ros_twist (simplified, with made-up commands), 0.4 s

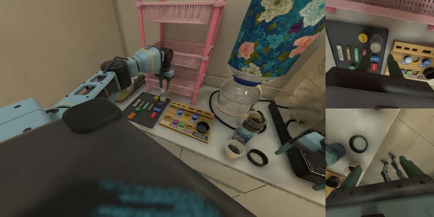R 450 -216 161, 0 0 -100, -56 -83 0, 100. L 583 443 147, -1 0 -100, 15 -99 0, 41. Base. Head 39 43. Camera 74 52 548, 57 45 -68, 62 -78 0

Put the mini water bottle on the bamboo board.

right_twist: {linear: {x: 0.000, y: 0.000, z: 0.000}, angular: {x: 0.00, y: 0.00, z: 0.00}}
right_gripper: {position: 0.100}
left_twist: {linear: {x: 0.013, y: 0.030, z: 0.007}, angular: {x: 0.02, y: 0.00, z: 0.20}}
left_gripper: {position: 0.041}
cmd_vel: {linear: {x: 0.000, y: 0.000}, angular: {z: 0.000}}
head: {pan: 0.00, tilt: 0.00}
